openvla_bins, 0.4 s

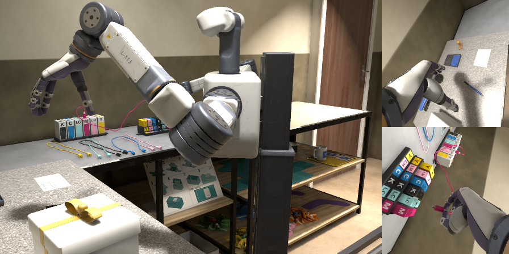R -177 -133 1942, -24 18 95, -97 6 -25, 0, tips 17 36 106, 19 53 108, 7 45 64, -10 43 56, -22 41 51. L -290 -39 829, 0 98 22, 99 2 -11, 96, tips 15 12 123, 21 -106 124, 4 -106 125, -13 -107 122, -28 -104 102. Base. Camera 458, 0 -98 -22

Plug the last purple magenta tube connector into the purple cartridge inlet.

145 139 154 166 130 139 1 128 129 128 128 128 128 128 128 128 128 128 128 128 128 128 128 128 128 128 128 128 255 128 128 128 128 128 128 128 128 128 128 128 128 128 128 128 128 128 128
